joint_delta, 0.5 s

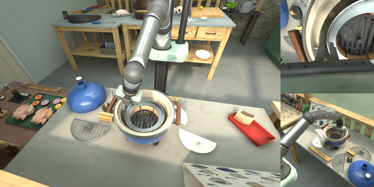R joints -2 60 -9 58 -7 62 1, 724 -85 159, 0 -25 -97, -1 97 -25, 13. Torso joints 582. Base. Camera 1109 106 644, -70 -21 -68, -25 97 -4

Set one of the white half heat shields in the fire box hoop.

R479439501485507568516540
